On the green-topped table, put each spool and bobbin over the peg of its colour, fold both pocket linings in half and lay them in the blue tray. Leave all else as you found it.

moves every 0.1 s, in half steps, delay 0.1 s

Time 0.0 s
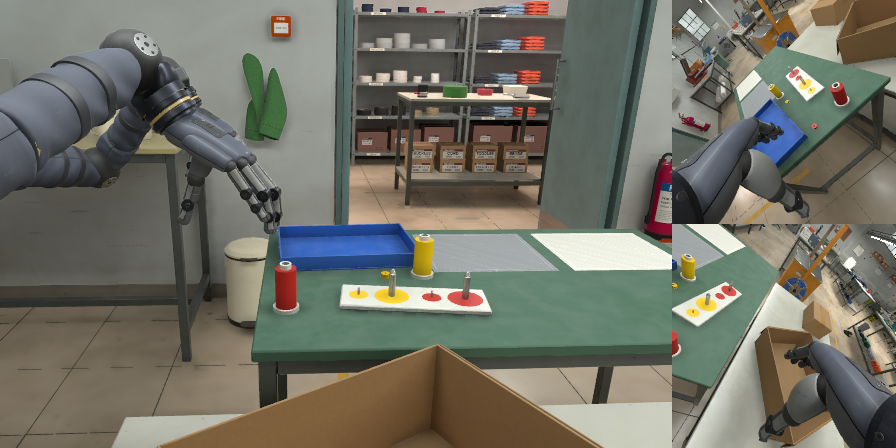C518 R469555419500600500600500492096t515488623i521606624m504606625r487607622l472604602e418532348 L441565526500600500400500508096t515512623i521394624m504394625r487393622l472396602e365570558

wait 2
Li501500500r500511501l500502501
Li502500500m501500500r500542494l502524507
Li502500500m502500500r502563467l506554496
Lr503551448l507561468
Lr502523457l505538455
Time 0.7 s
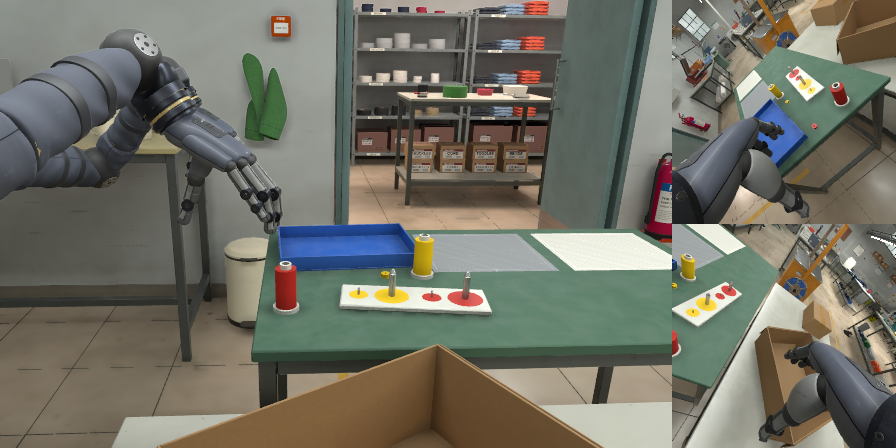C518 R469555419500600500600500492096t515488623i521606624m504606625r487607622l472604602e418532348 L441565526500600500400500508096t515512623i523395624m505394625r488450602l476438605e365570558

Ll501511465
Ll500500486
Lr500500498l501500497
Rm500498500 Lr500500498l501500498
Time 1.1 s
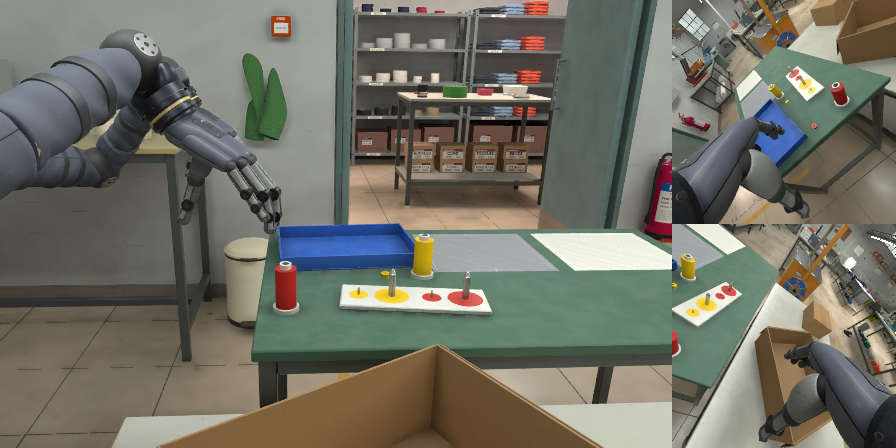C518 R469555419500600500600500492096t515488623i521606624m504606625r487607622l472604602e418532348 L441565526500600500400500508096t515512623i523394624m506394625r490461570l479462563e365570558

Ri498500500m500481499r500489501l500498501 Lr500500498
Ri496500500m500456485r500458494l502476507 Lr500500498l500500498
Ri495500500m502445462r502437467l506446496 Lr500500498
Rm502459456r503450448l507439468 Ll500500499
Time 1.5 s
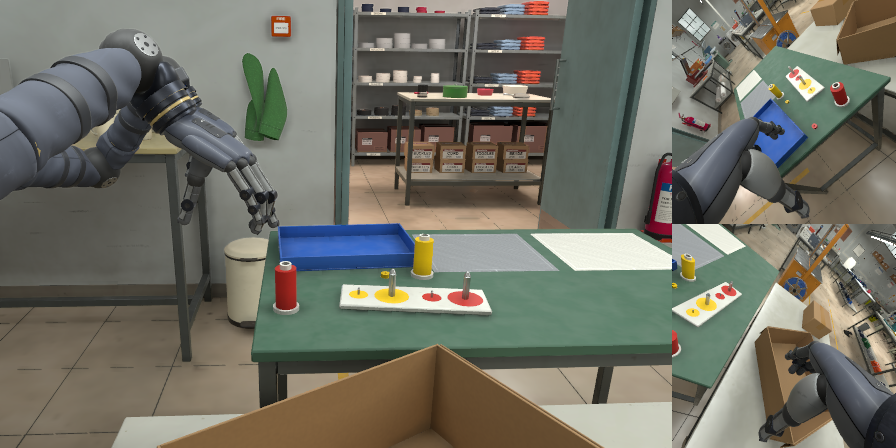C518 R469555419500600500600500492080t515488623i517606624m504561609r488562613l474577609e418532348 L441565526500600500400500508096t515512623i523394624m506394625r490461568l479462561e365570558

Ri498500500m502483469r502477457l505462455 Lr500499499l500499499
Rl501489465 Lr500499499
Rm500499494l500500486
Rm500500496r500500498l500501494
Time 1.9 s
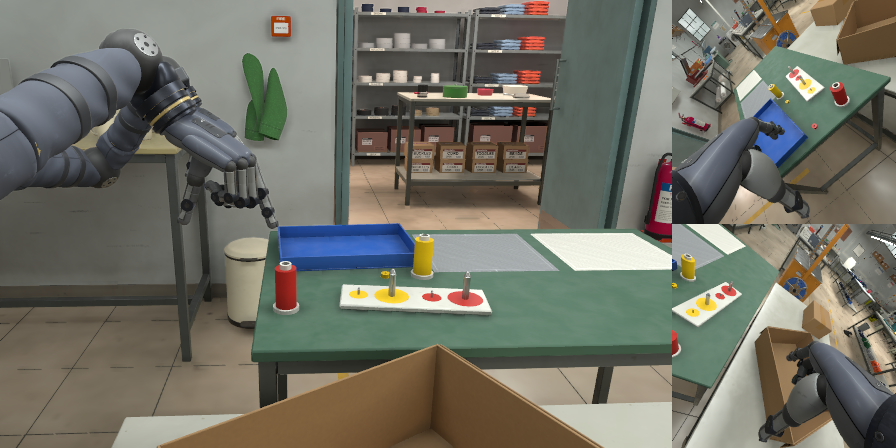C518 R469555419500600500600500492072t515488623i515605624m506544578r490539571l478538563e418532348 L441565526500600500400500508096t515512623i523394624m506394625r490460566l479461560e365570558

Rm500500497r500500498
R497502503504500502500r500500498
R494506508509500504500r500500498
R490510513517500507500e499508491
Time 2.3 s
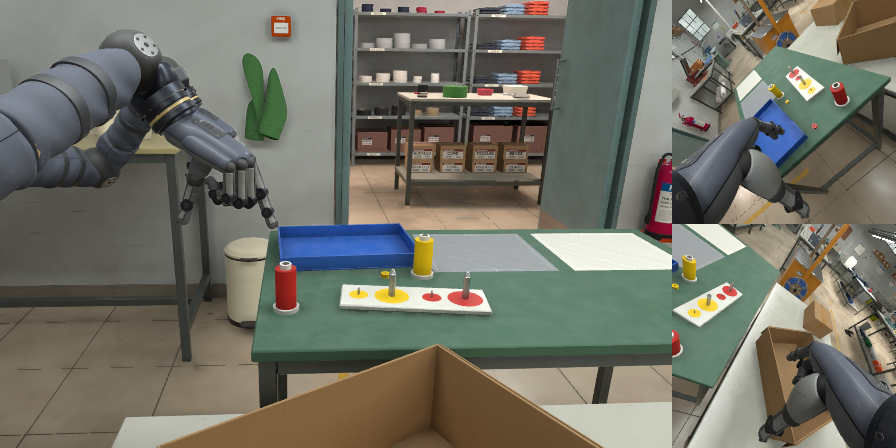C518 R468556420499600503600502492072t515488623i515605624m506544575r490539568l478539560e418533348 L441565526500600500400500508096t515512623i523394624m506394625r490460566l479461560e365570558

R486512518523500512500r500500498e499510487
R482512523529500514500r500501499e499512487
R477510529534502518500r500501499e498516484
R471510534540502523500e498522480
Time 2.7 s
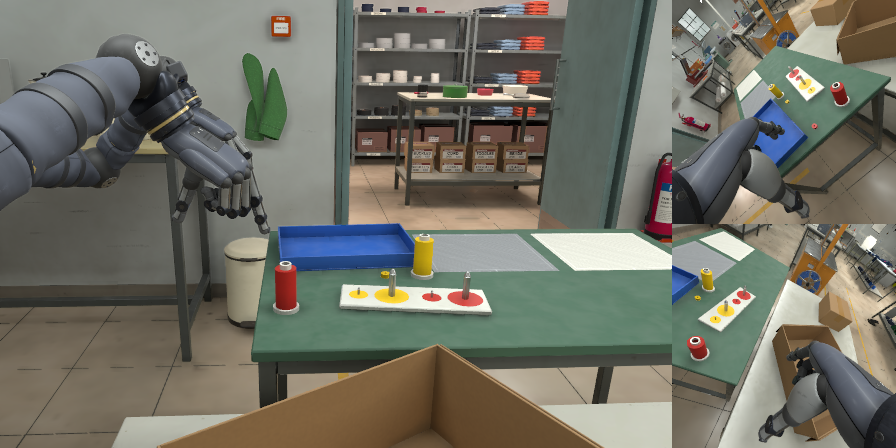C518 R464559426488597523599514493072t515488623i515606624m506544575r490540567l478539560e418536344 L441565526500600500400500508096t515512623i523394624m506394625r490460566l479461560e365570558

R467504538548504526500e497530475
R461498538552506532500e494530472
R456488538556510538500e493536469
R455476536560512544500e491536468
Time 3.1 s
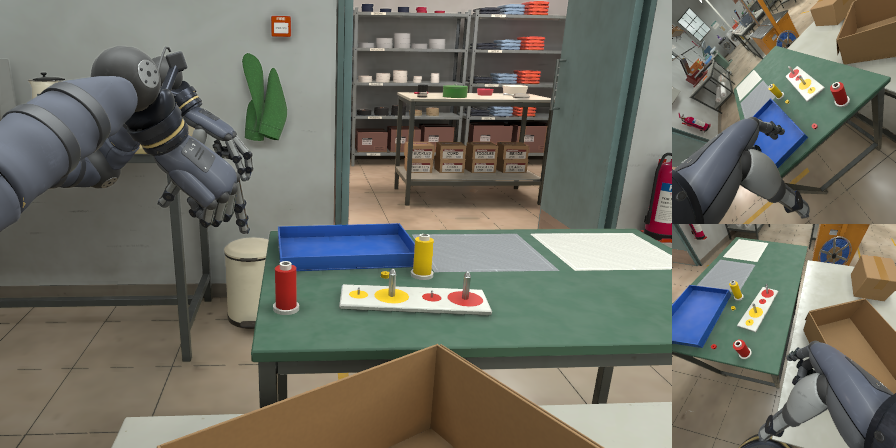C518 R455557436470576558592538498072t515488623i515606624m506544575r490540566l478539560e417543339 L441565526500600500400500508096t515512623i523394624m506394625r490460566l479461560e365570558

R455462531564514550500e488538465
R456450523567516558500e486544460
R462436514570518566500e481542457
R468424500570520572500e477544456
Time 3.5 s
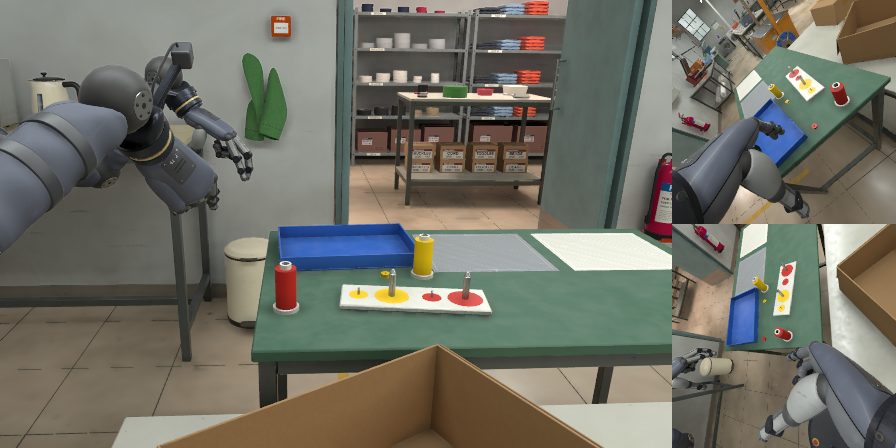C518 R445545443458523588570570515072t515488623i515606624m506544575r490540566l478539560e414551331 L441565526500600500400500508096t515512623i523394624m506394625r490460566l479461560e365570558

R478412485571520581500e474546457
R493408469570520587500e472546458
R507410451570518594500e470546462
R521416433571516601500e464546457
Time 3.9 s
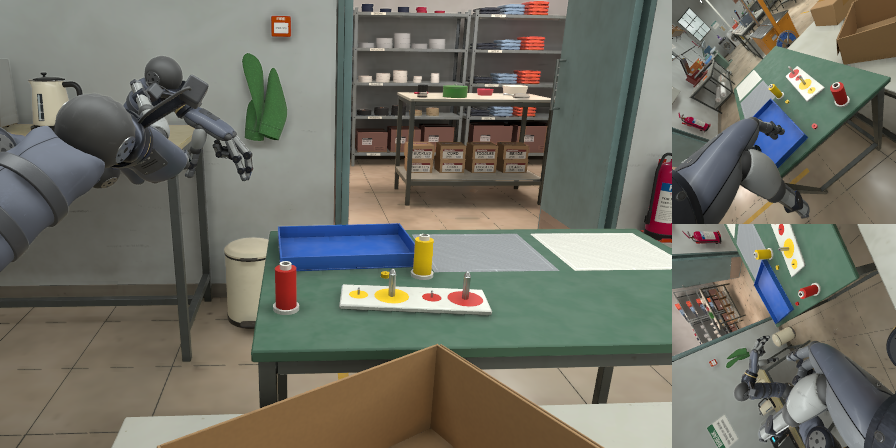C518 R444523436481454587522584550072t515488623i515606624m506544575r490540566l478539560e408560322 L441565526500600500400500508096t515512623i523394624m506394625r490460566l479461560e365570558

R536426418571514605500e458544455
R550440404570510609500e457544458
R559462394569508611500e455542462
R564482392570506609500e454538464
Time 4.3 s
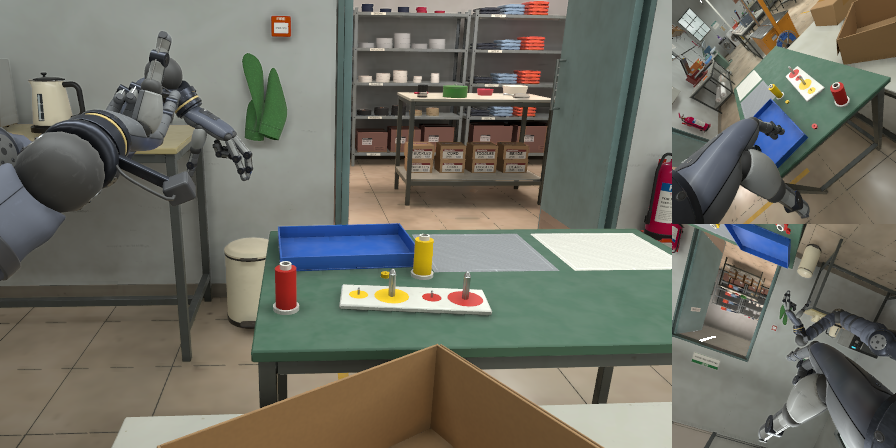C518 R456509415541425552473544585072t515488623i515606624m506544575r490540566l478539560e399568313 L441565526500600500400500508096t515512623i523394624m506394625r490460566l479461560e366570558

R565500395571504605500e458534470
R564514407567504599500
R566520428560510585500
R570518455545516568500e510518517
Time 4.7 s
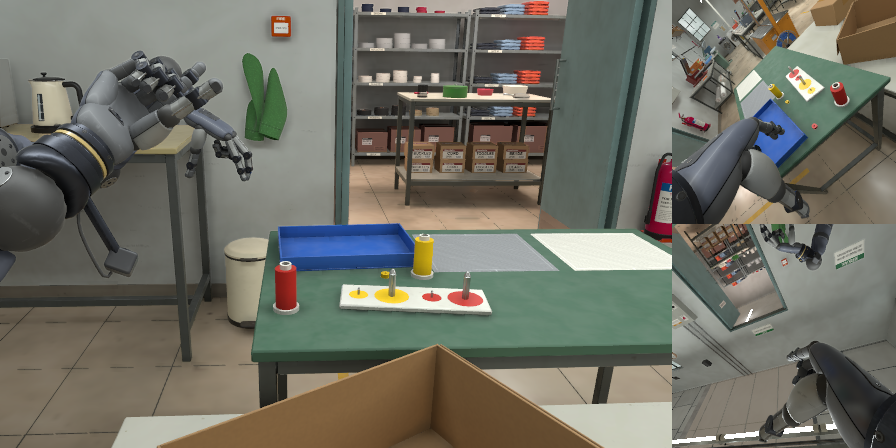C518 R472512394589457518470475592072t515488623i515606624m506544575r490540566l478539560e392574308 L441565526500600500400500508096t515512623i523394624m506394625r490460566l479461560e366570558

R570526481528520559500e529512534
R563540504513518557500e537508541
R548556515504510558500e535504540
R536574502496506561500e520492519
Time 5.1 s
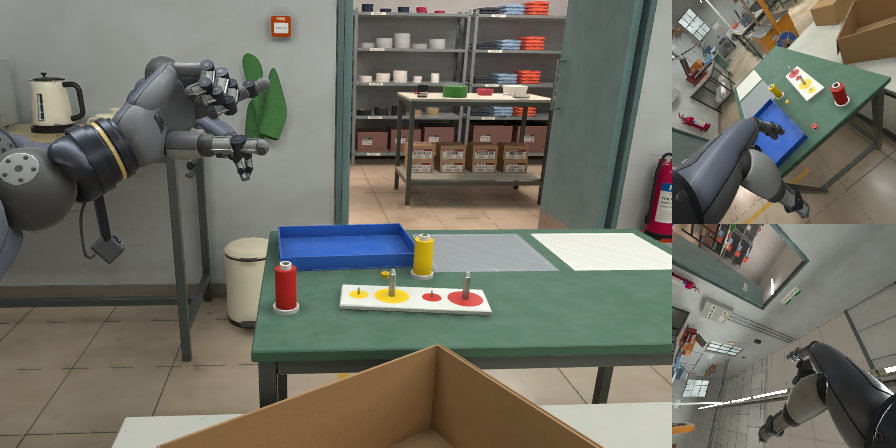C518 R486522392600499503497454589072t515488623i515606624m506544575r490540566l478539560e399575315 L441565526500600500400500508096t515512623i523394624m506394625r490460566l479461560e366570558

R526592469493506569500e500478489
R515600433496510572500e480466464
R499598413499514571500e470460453
R483590409500514569500e465460453
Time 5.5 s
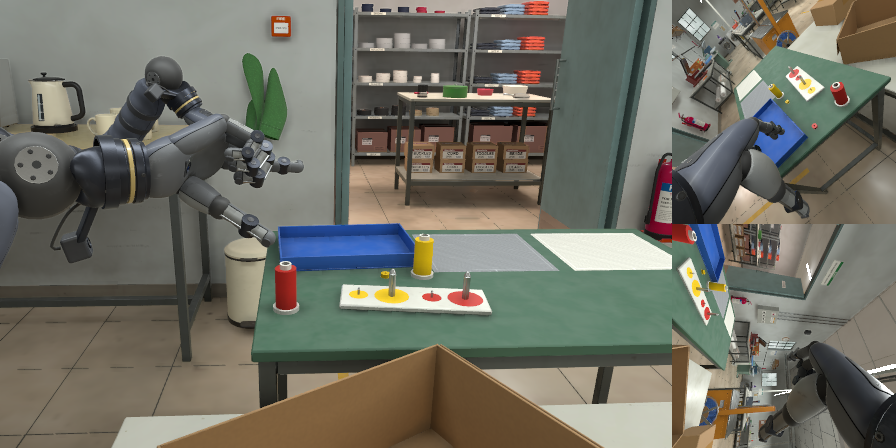C518 R489545380587548496525463589072t515488623i515606624m506544575r490540566l478539560e396569310 L441565526500600500400500508096t515512623i523394624m506394625r490460566l479461560e366570558

R468578414501512565500e467464460
R458566418503510562500e462466461
R449556425504510558500e464468466
R442544431504510554500e466474471
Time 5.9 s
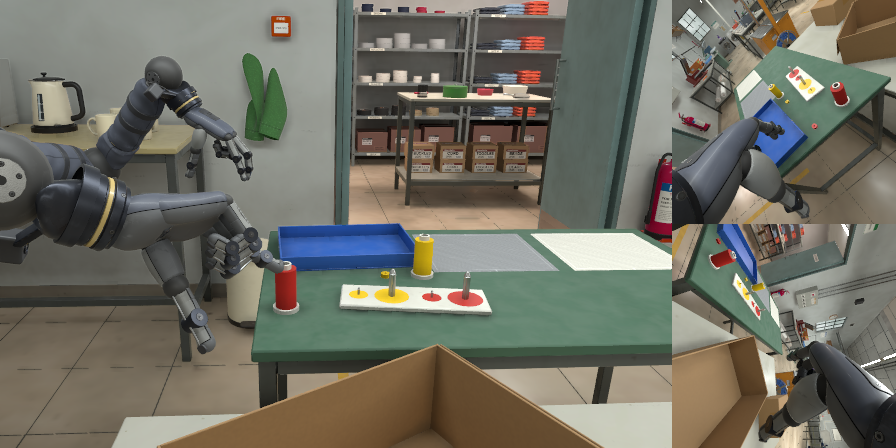C518 R479561362556582491547478586072t515488623i515606624m506544575r490540566l478539560e387562301 L441565526500600500400500508096t515512623i523394624m506394625r490460566l479461560e366570558

R439534438505508550500e466476473
R440524445508506544500e467476476
R443516455507504540500e470478479
R445512460507504535500e473482482
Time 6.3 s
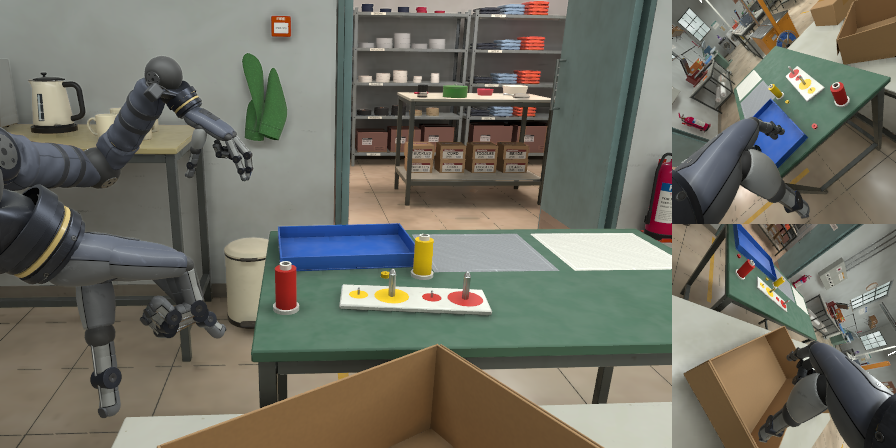C518 R465568350525597494556491582072t515488623i515606624m506544575r490540566l478539560e380557296 L441565526500600500400500508096t515512623i523394624m506394625r490460566l479461560e366570558

R451506467508502529500e476488486
R458502472507502525500e480490490
R463500478504502521500e482490491
R470500483504500517500
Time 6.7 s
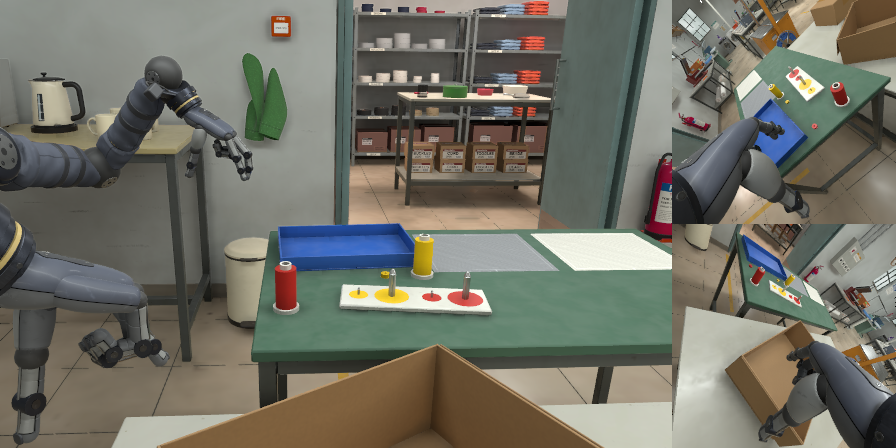C518 R454569344506600498558498581072t515488623i515606624m506544575r490540566l478539560e375554293 L441565526500600500400500508096t515512623i523394624m506394625r490460566l479461560e366570558

R477498486504500512500
R486498492503500508500
hold
R498500499
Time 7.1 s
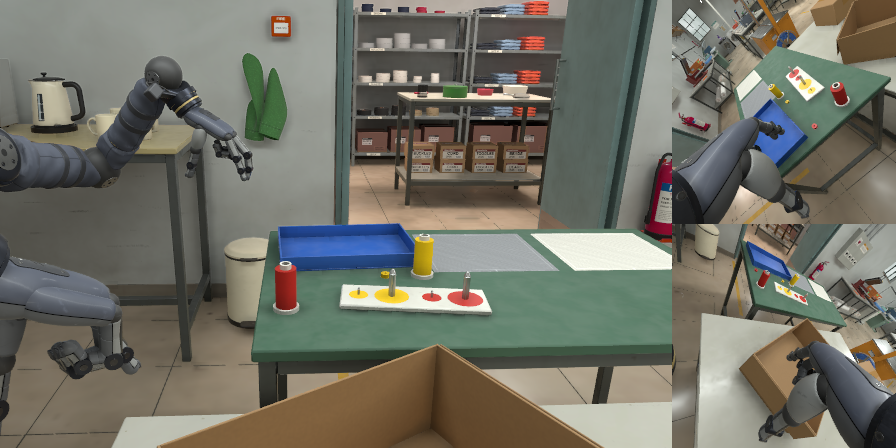C518 R450569342500600500558500581072t515488623i515606624m506544575r490540566l478539560e374554292 L441565526500600500400500508096t515512623i523394624m506394625r490460566l479461560e366570558

hold
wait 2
L502500494
L505502487498504499500e505500498
L508506480496506498500e511508494
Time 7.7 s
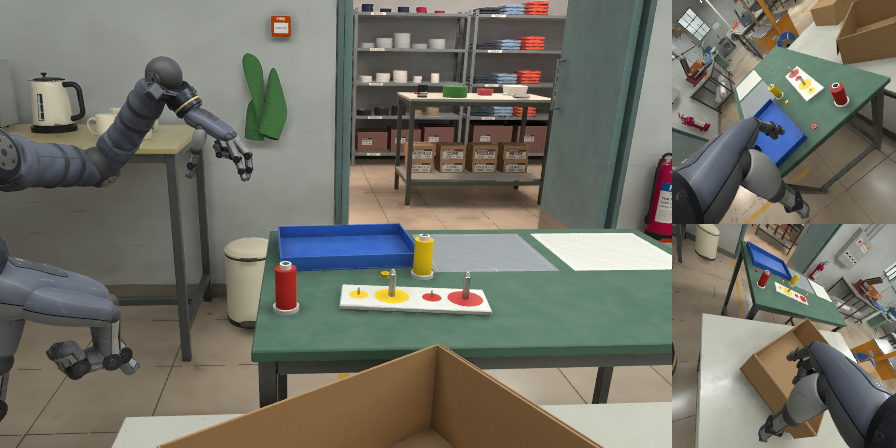C518 R450569342500600500558500581072t515488623i515606624m506544575r490540566l478539560e374554292 L442565525500600500400500509096t515512623i523394624m506394625r490460566l479461560e366570558

L512508470496508500500e518510492
L516508461496510500500e525506493
L520508452494512500500e527506492
L522508442494514500500e532504490
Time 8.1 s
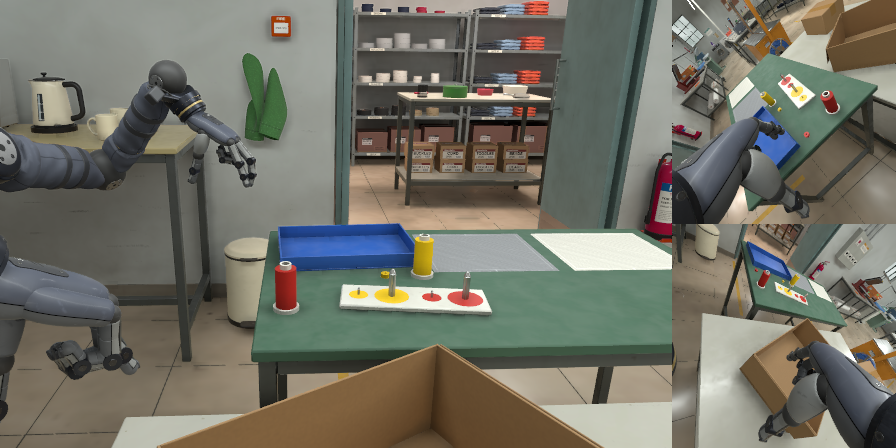C518 R450569342500600500558500581072t515488623i515606624m506544575r490540566l478539560e373554292 L445567517500600496401501516096t515512623i523394624m506394625r490460566l479461560e371571556

L522506436494516498500
L521506429494518498500
L519504423494518498500e544496483
L516500420496520498500e539486488
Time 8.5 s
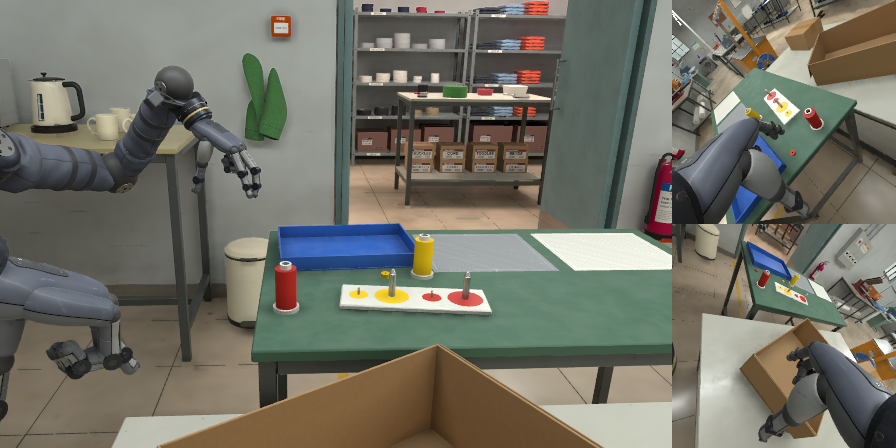C518 R450569342500600500558500581072t515488623i515606624m506544575r490540566l478539560e373554292 L449569501500600493404502529096t515512623i523394624m506394625r490460566l479461560e380572553

L514500419498520499500e543482485
L510498418498520499500e543482485
L507498421501520498500e541478484
L502498427503518499500e539474484
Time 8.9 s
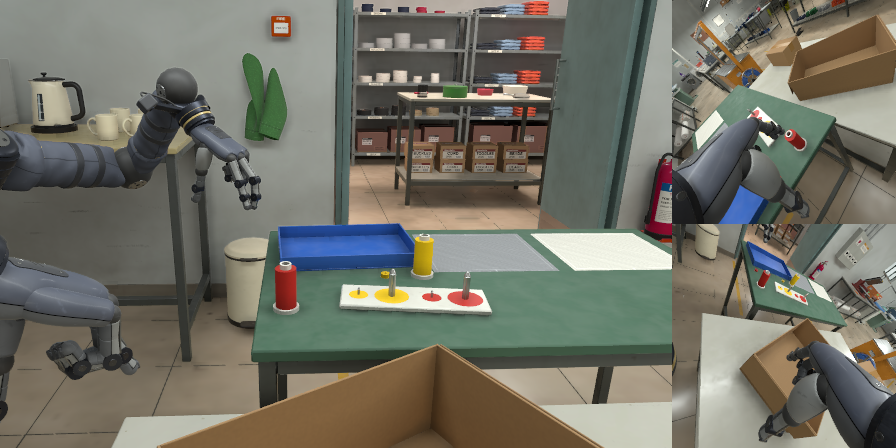C518 R450569342500600500558500581072t515488623i515606624m506544575r490540566l478539560e373554292 L452568484499600493410503543096t515512623i523394624m506394625r490460566l479461560e389567549

L499498435503516499500e534472486
L498500443504516500500e532470485
L497500449505514498500e528468485
L496500457505512498500e522472488
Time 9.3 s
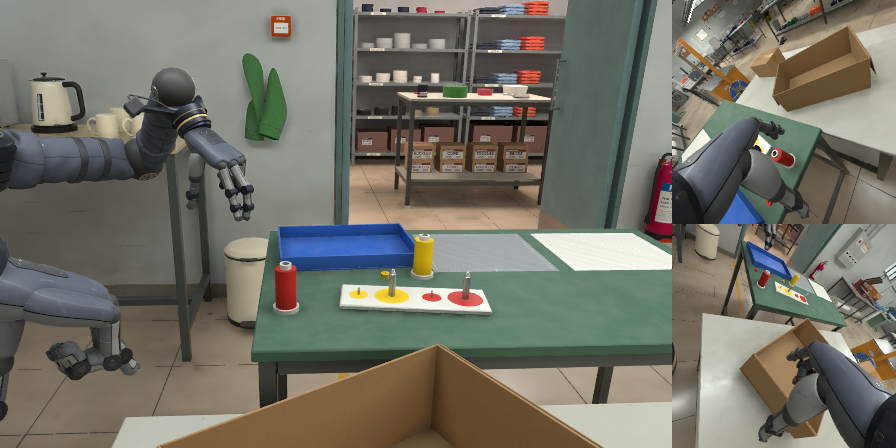C518 R451569342500600500558500581072t515488623i515606624m506544575r490540566l478539560e373554292 L452568471499600497416501553096t515512623i523394624m506394625r490460566l479461560e397561546

L494502467504508500500e516476492
L495502474503506499500e511480494
L499500482503506499500e508488497
L499500491e506492496
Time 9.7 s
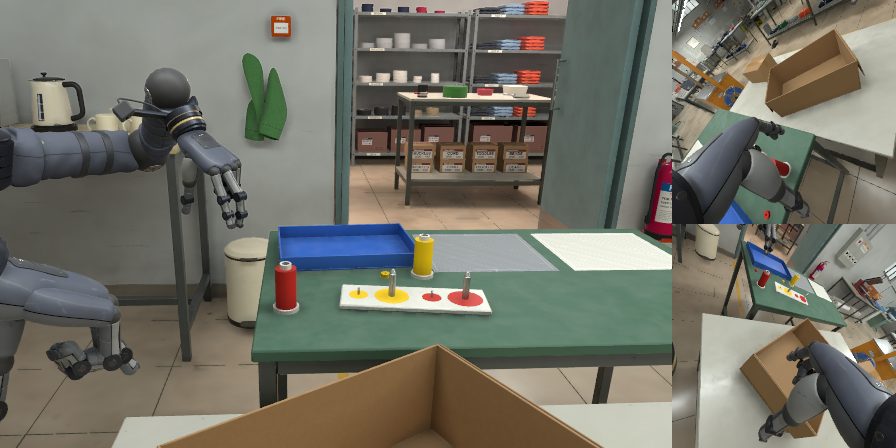C518 R450569342500600500558500581072t515488623i515606624m506544575r490540566l478539560e373554292 L451569465500600500419500558096t515512623i523394624m506394625r490460566l479461560e400556544

L499500497e499496502
hold
hold
hold
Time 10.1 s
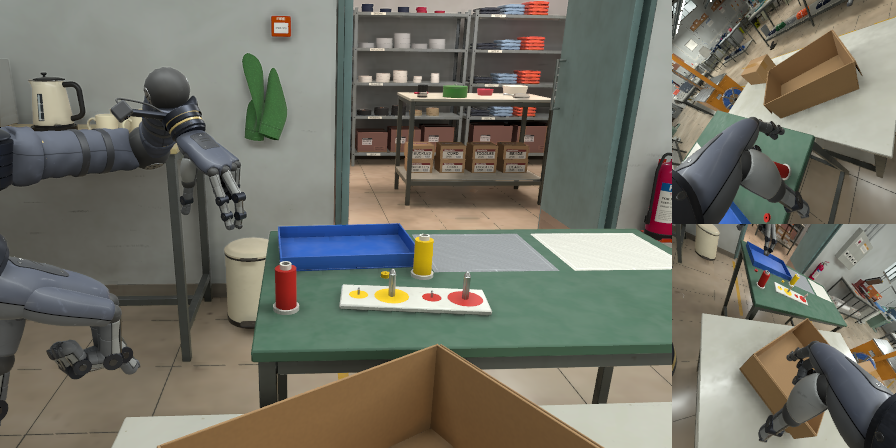C518 R450569342500600500558500581072t515488623i515606624m506544575r490540566l478539560e373554292 L451569465500600500419500558096t515512623i523394624m506394625r490460566l479461560e400556544

hold
B500500502
B500500507
B501500513
B501500519
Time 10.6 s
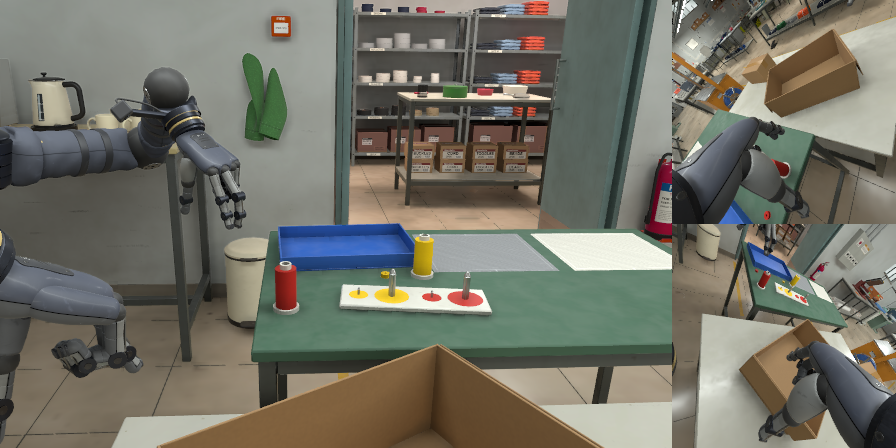C518 R452569344500600500557500582072t515488623i515606624m506544575r490540566l478539560e376554293 L450569467500600500418500557096t515512623i523394624m506394625r490460566l479461560e398556546

B501500525
R501500503 B501500530
B502500535
L499500502 B502500541
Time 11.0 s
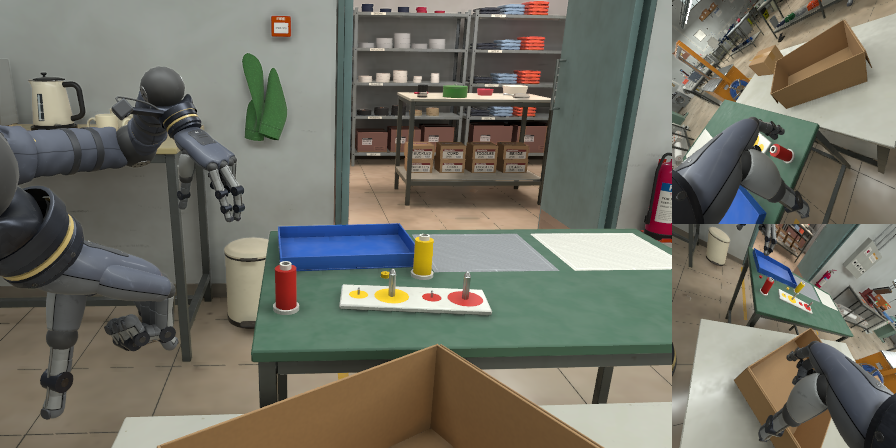C518 R459569356500600500550500587072t515488623i515606624m506544575r490540566l478539560e388554298 L446569478500600500413500550096t515512623i523394624m506394625r490460566l479461560e388556551

B502500546
B502500550
B502500555
B503500560
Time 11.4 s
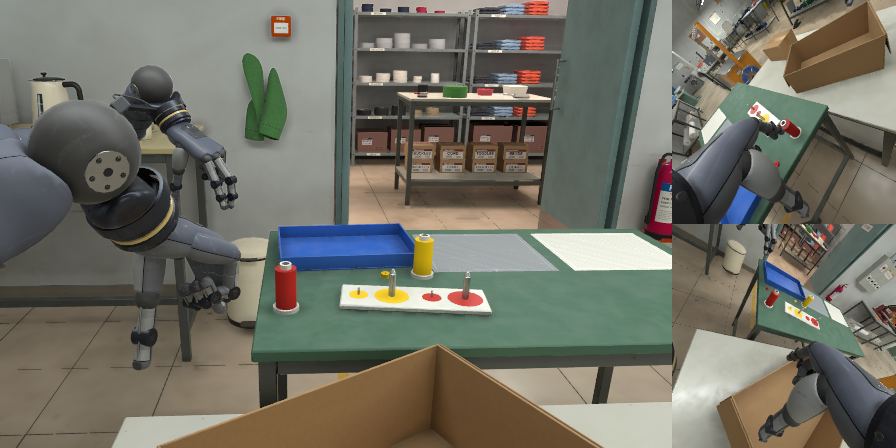C518 R469569376500600500536500593072t515488623i515606624m506544575r490540566l478539560e407554308 L438569495500600500407500536096t515512623i523394624m506394625r490460566l479461560e369556559

L499500502 B503500564
R500500503 B503500567
B503500570
B503500574
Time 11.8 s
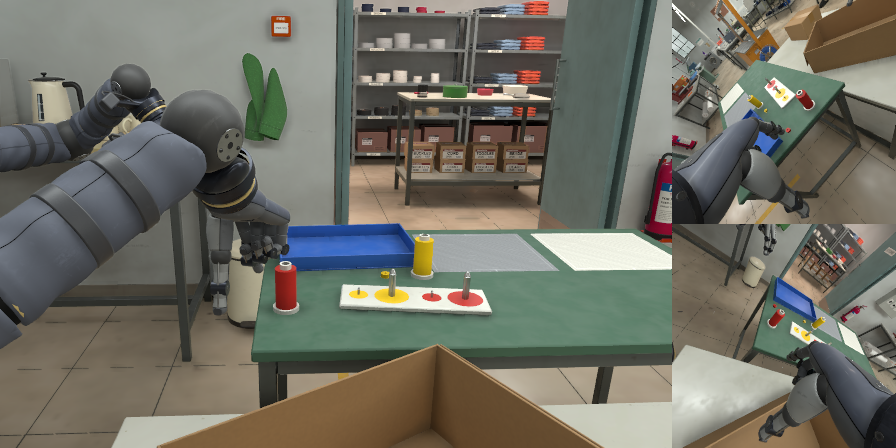C518 R477569406500600500517500599072t515488623i515606624m506544575r490540566l478539560e430554327 L423569516500600500401500517096t515512623i523394624m506394625r490460566l479461560e342556565

B503500577
B504500579
B504500581
B504500583
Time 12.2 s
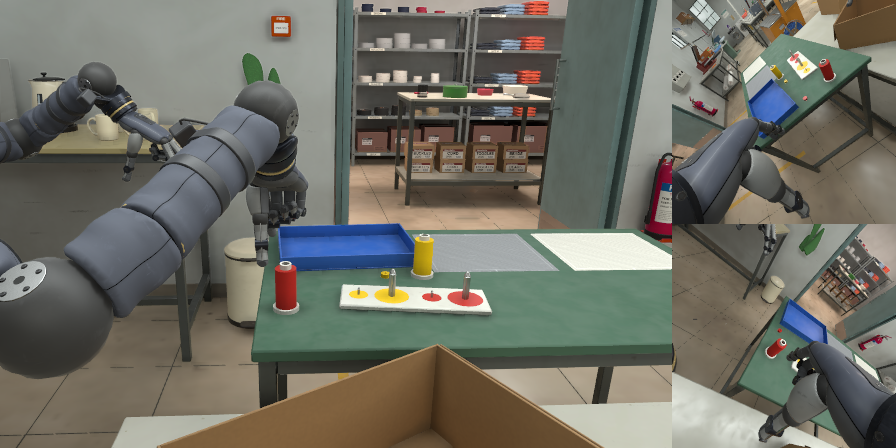C518 R479569442500600500493500600072t515488623i515606624m506544575r490540566l478539560e452554354 L400569536500600500400500493096t515512623i523394624m506394625r490460566l479461560e310556564

B504500585
R498498501 B504500586
L498500501 B504500587
B504500587
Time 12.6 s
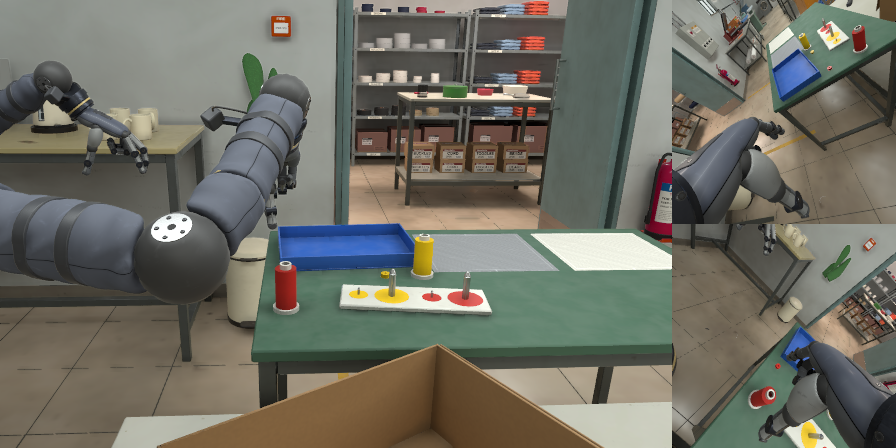C518 R471569481500600500468500595072t515488623i515606624m506544575r490540566l478539560e468554389 L371569551500600500405500468096t515512623i523394624m506394625r490460566l479461560e277556556

B504500587
B504500586
B504500585
B504500584
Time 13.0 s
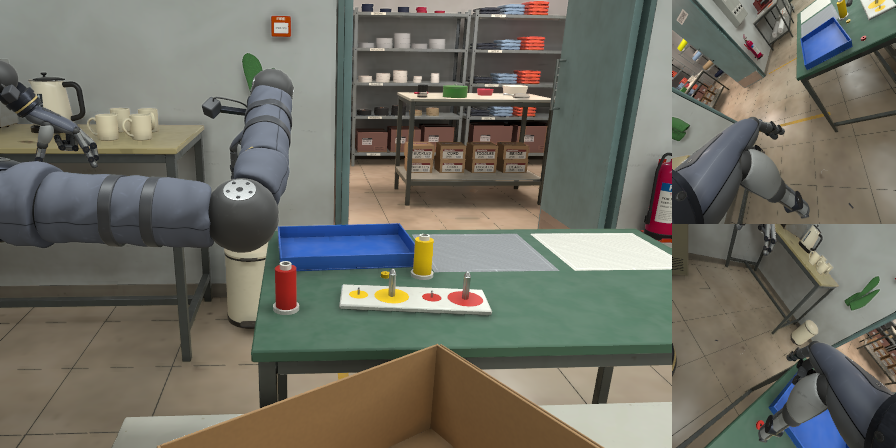C518 R454569516500600500444500583072t515488623i515606624m506544575r490540566l478539560e474554426 L339569559500600500417500444096t515512623i523394624m506394625r490460566l479461560e246556538

B504500582
B503500580
B503500577
B504500574
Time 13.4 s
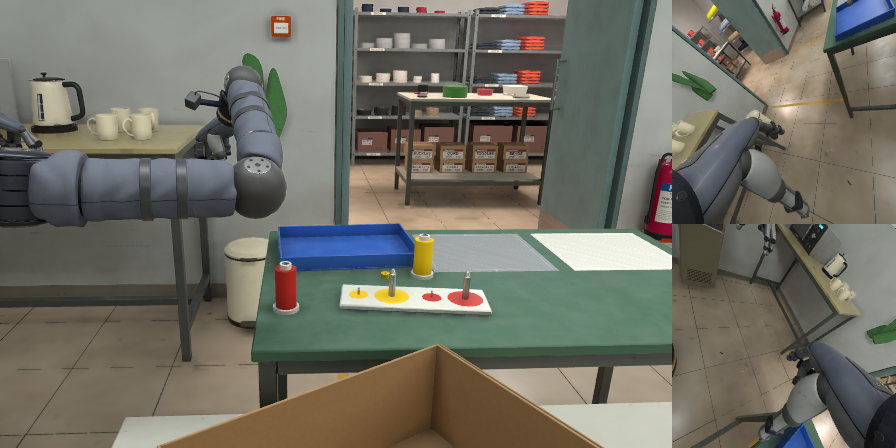C518 R430569544500600500426500567072t515488623i515606624m506544575r490540566l478539560e471554461 L308569557500600500433500426096t515512623i523394624m506394625r490460566l479461560e223556516

B504500571
L502500501 B503500568
B503500564
B503500559
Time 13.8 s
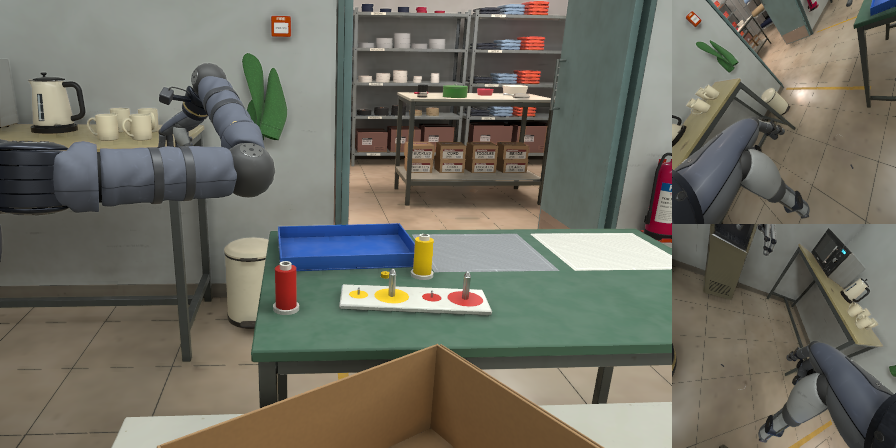C518 R404569562500600500414500551072t515488623i515606624m506544575r490540566l478539560e462554490 L282569551500600500449500414096t515512623i523394624m506394625r490460566l479461560e208556493

R503500499 B503500555
B502500550
B502500545
B502500540
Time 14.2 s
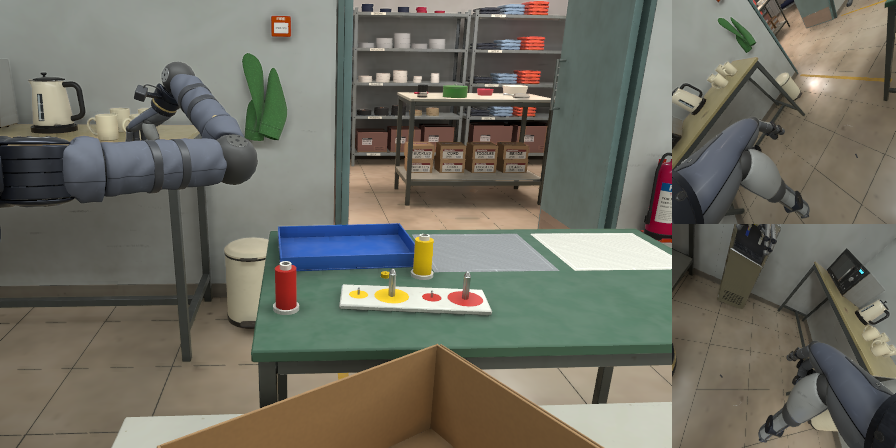C518 R383569573500600500407500537072t515488623i515606624m506544575r490540566l478539560e451554510 L264569542500600500463500407096t515512623i523394624m506394625r490460566l479461560e200556473

B502500535
R503500500 L502500501 B502500530
B501500524
B501500519
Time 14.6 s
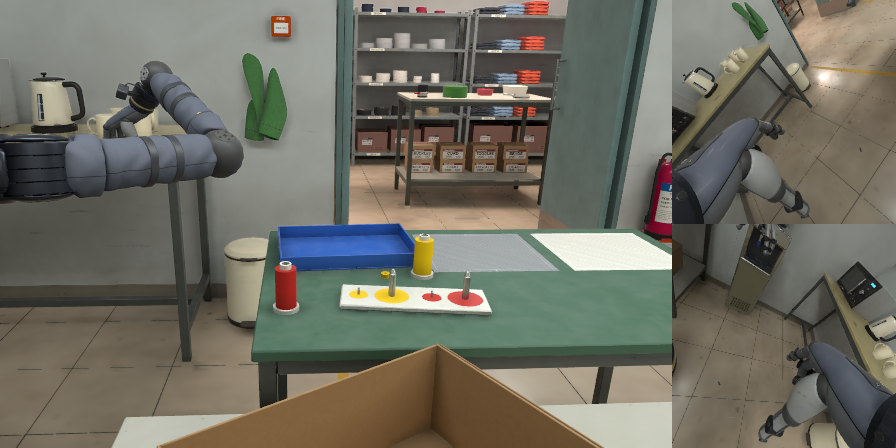C518 R370569577500600500404500528072t515488623i515606624m506544575r490540566l478539560e443554521 L254569536500600500472500404096t515512623i523394624m506394625r490460566l479461560e197556462

B501500513
R501500499 L503500500 B500500507
hold
hold
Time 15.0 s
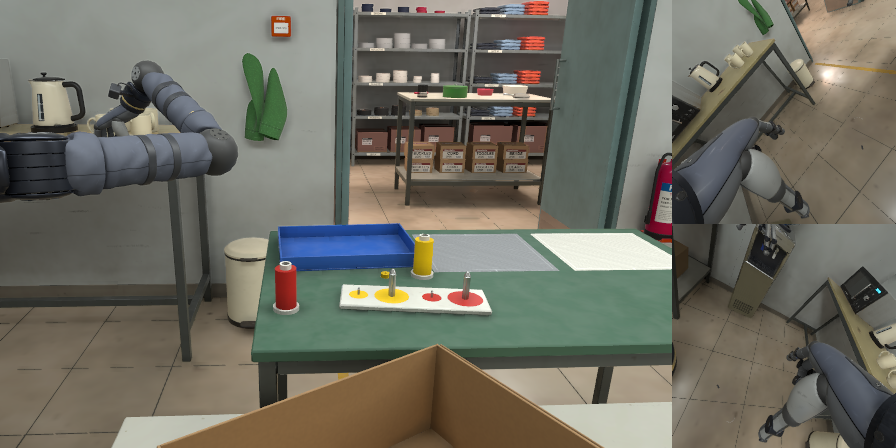C518 R366569578500600500403500525072t515488623i515606624m506544575r490540566l478539560e441554524 L252569534500600500475500403096t515512623i523394624m506394625r490460566l479461560e196556458

hold
hold
hold
hold
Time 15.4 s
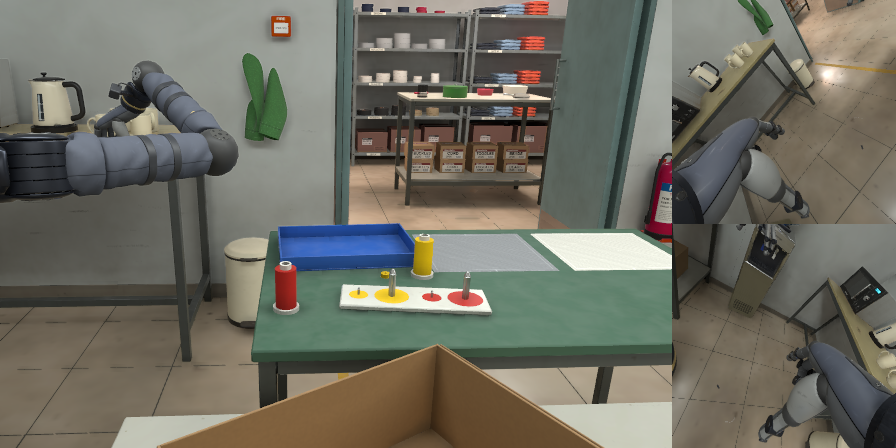C518 R367569578500600500403500526072t515488623i515606624m506544575r490540566l478539560e441554524 L252569534500600500474500403096t515512623i523394624m506394625r490460566l479461560e196556458

B503500498
B507500495
B511500493
B515500490
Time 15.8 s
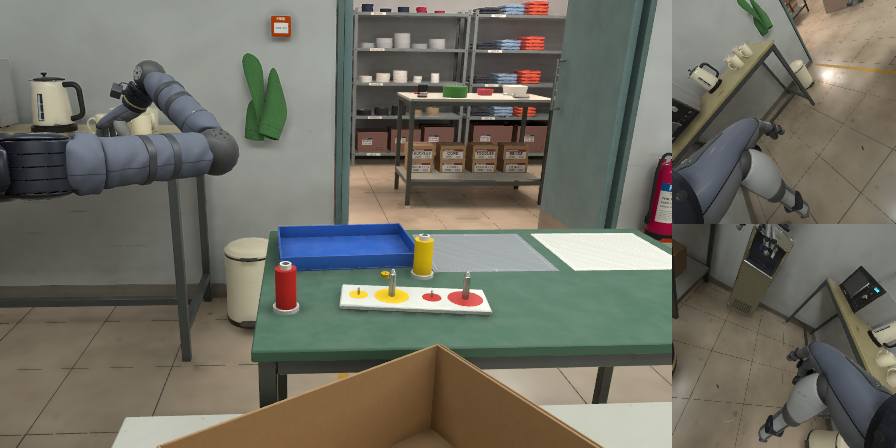C518 R368569580500600500404500527072t515488623i515606624m506544575r490540566l478539560e441554525 L253569538500600500473500404096t515512623i523394624m506394625r490460566l479461560e196556463

B519500488
B523500485
B526500483
B530499480
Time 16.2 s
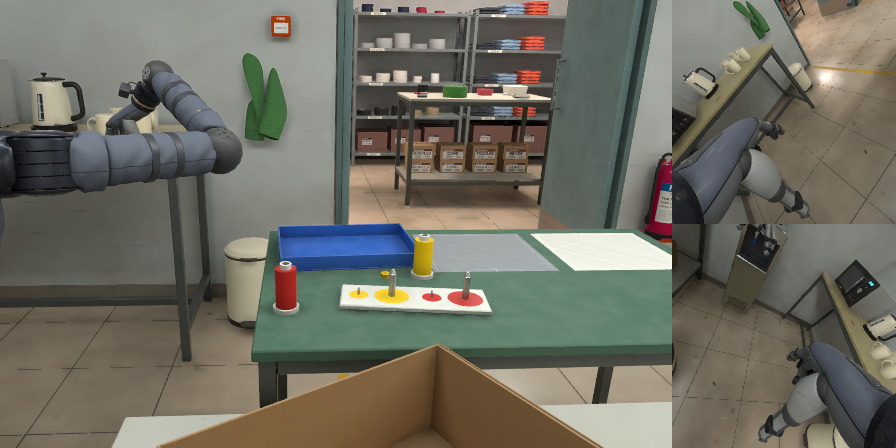C518 R372569587500600500405500531072t515488623i515606624m506544575r490540566l478539560e443554529 L255569550500600500469500405096t515512623i523394624m506394625r490460566l479461560e195556478

R502500501 B533499477
B537499476
L502500501 B540499474
B544499471
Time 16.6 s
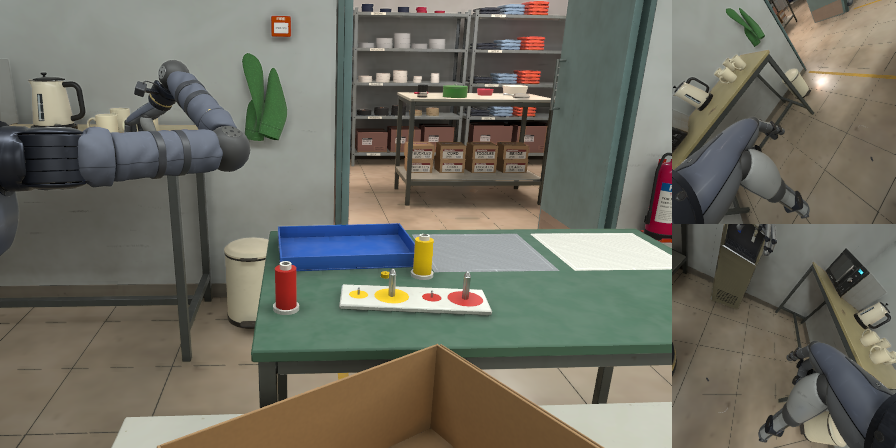C518 R380569599500600500408500538072t515488623i515606624m506544575r490540566l478539560e446554536 L260569571500600500462500408096t515512623i523394624m506394625r490460566l479461560e195556504

B547499468
B550499466
B552498463
L502500501 B555498462
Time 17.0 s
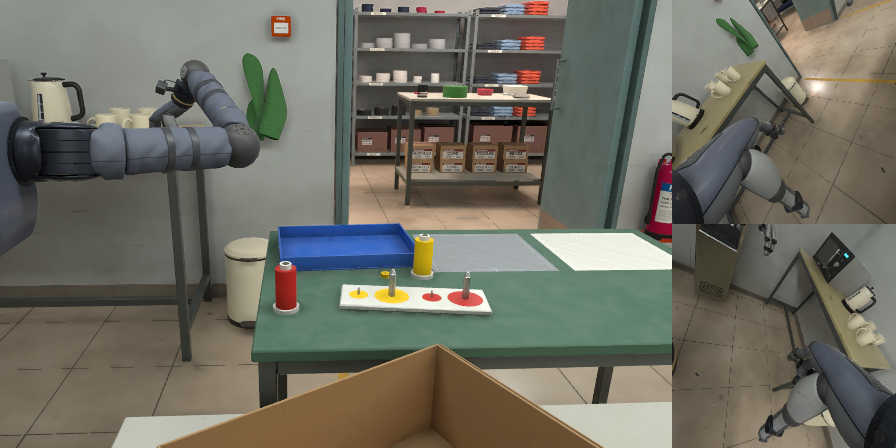C518 R392569615500600500412500547072t515488623i515606624m506544575r490540566l478539560e451554545 L270569599500600500453500412096t515512623i523394624m506394625r490460566l479461560e198556538

B558498461
B561498460
B563497457
B565497456
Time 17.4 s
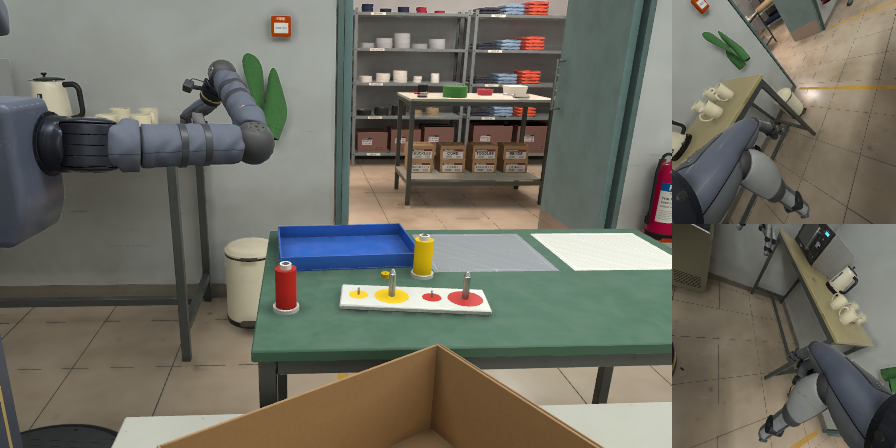C518 R408569632500600500419500558072t515488623i515606624m506544575r490540566l478539560e458554555 L285569631500600500442500419096t515512623i523394624m506394625r490460566l479461560e206556580

R503502499 B567497455
B568497454
B570497453
B572497452
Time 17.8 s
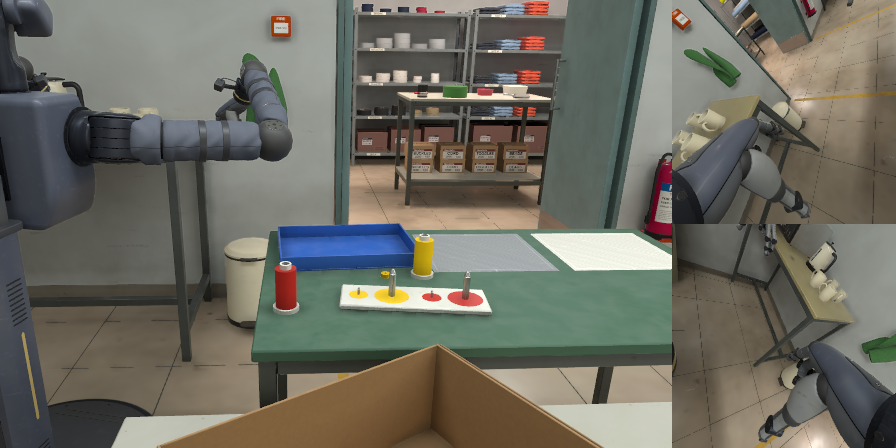C518 R429569648500600500428500569072t515488623i515606624m506544575r490540566l478539560e468554565 L307569665500600500431500428096t515512623i523394624m506394625r490460566l479461560e222556626

B573496451
R502500500 B574496449
B575496450
B575496451
